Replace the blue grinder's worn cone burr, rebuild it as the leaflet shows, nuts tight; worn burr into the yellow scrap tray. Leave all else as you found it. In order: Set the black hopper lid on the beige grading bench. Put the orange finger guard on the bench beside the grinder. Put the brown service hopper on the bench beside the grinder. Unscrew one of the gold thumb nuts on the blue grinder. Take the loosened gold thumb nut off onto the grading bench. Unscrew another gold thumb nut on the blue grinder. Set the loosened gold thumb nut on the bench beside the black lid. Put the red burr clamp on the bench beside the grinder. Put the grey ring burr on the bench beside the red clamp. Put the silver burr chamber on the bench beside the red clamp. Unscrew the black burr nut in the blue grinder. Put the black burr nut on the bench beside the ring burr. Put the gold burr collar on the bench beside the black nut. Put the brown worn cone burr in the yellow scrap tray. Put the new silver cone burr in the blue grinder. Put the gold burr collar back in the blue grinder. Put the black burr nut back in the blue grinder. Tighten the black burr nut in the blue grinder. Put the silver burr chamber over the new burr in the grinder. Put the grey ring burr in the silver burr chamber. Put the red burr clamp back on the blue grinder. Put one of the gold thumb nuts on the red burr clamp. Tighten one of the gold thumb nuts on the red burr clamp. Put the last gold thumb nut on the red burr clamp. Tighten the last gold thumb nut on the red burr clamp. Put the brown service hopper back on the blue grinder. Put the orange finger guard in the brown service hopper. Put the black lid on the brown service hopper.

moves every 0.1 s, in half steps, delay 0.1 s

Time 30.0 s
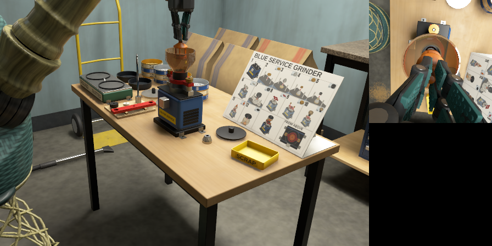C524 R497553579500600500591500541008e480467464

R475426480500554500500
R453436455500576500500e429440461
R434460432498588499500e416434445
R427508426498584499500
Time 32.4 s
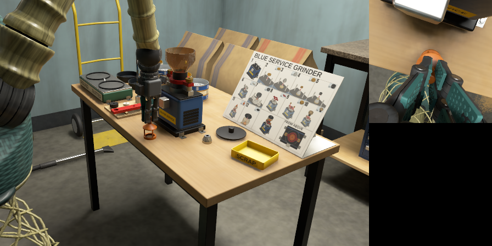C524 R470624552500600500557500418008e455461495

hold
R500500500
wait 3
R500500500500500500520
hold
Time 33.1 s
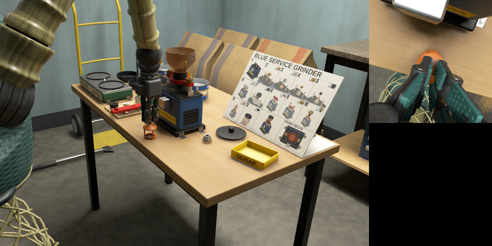C524 R471624552499600500557500418008e455461495

hold
hold
hold
R499488502
R497472501
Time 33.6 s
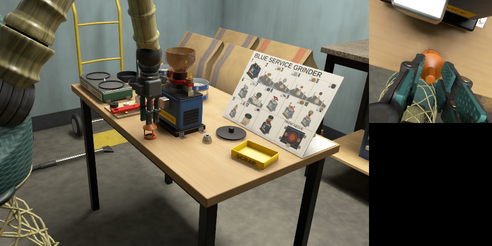C524 R471624552499600500557500418028e455461495

R499442502
R502412501
R504392501
R507382503e476458416
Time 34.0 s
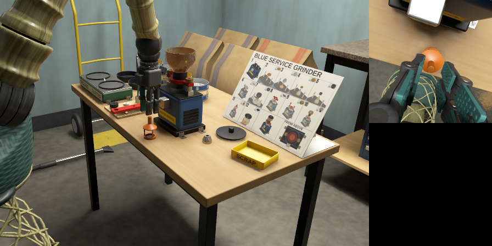C524 R471612553500600500557501418028e452455486

R512376507e480464416
R514378507e480470422
R521378512e482476434
R529380515e487482444
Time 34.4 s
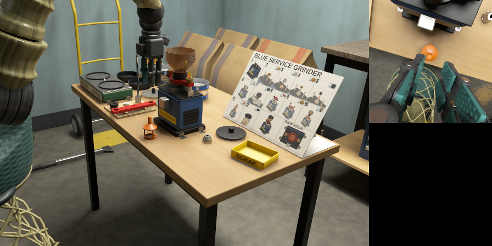C524 R473586554500600501557501418028e447447469

R539386521e497490458
R550394525e505498474
R570410535e518508496
R586434543e533518519
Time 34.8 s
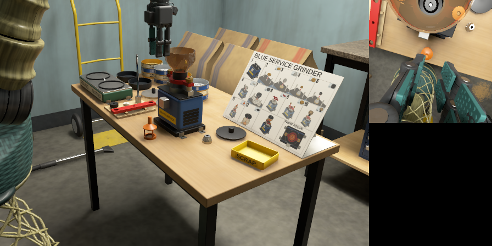C524 R481561558499600501557501418028e445445459

R591476547e545528538
R588514544e550534549
R561534531e540528541
R532534516e524518526
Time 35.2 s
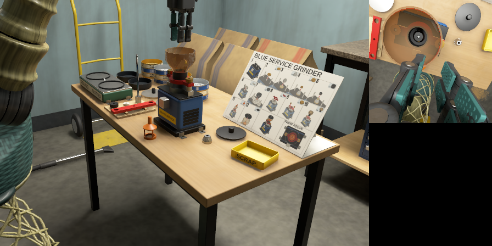C524 R499554567499600500557501418028e454450465

R511520506e510508512
R504508501e503502503
hold
hold
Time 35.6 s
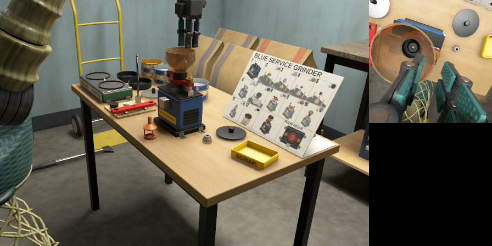C524 R504558569499600500557501418028e458453469

R500516500
R500532500
R502538501
R502534501
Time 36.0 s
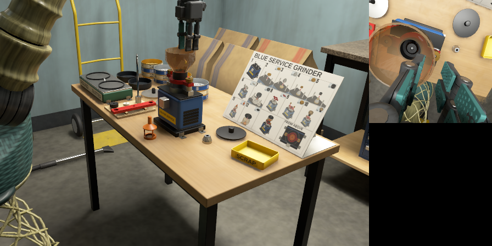C524 R504562569499600500557501418028e459453470

R498530499
R498526499
R500516500
Re505504498
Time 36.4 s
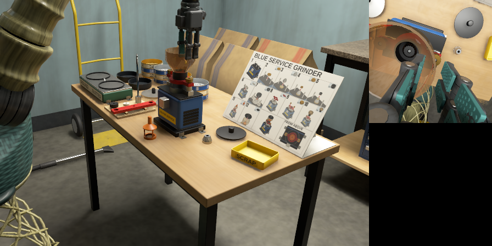C524 R504569569499600500557501418028e460455472

hold
hold
R498500499500500500472
hold
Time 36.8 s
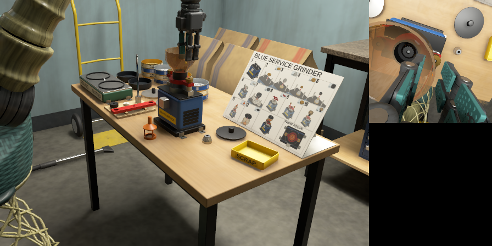C524 R504570569499600500557501418028e461455472

hold
hold
R499498502
hold
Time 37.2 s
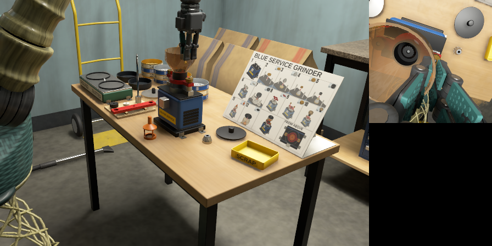C524 R504570568499600500557501418008e461455472

hold
hold
R500488500
R500478500
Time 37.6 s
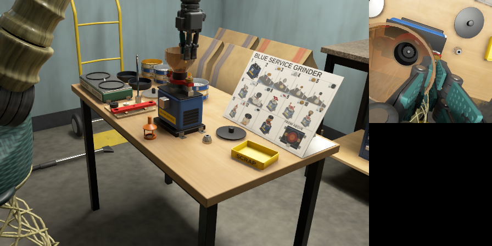C524 R504570569499600500557500418008e461455472

R498472499
R498472499500502500500
R497468501500506500500
R491466501500514500500
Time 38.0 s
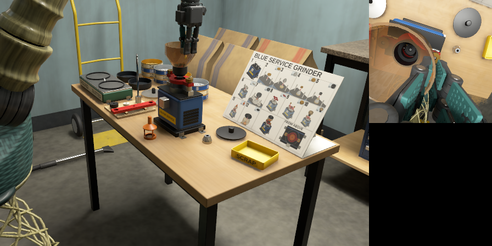C524 R504564569499600500556500417008e459454471

R464458504500530500500
R435452508500546500500e425464506
R402460510501550498500e404460511
R380478513500550500500e391462517
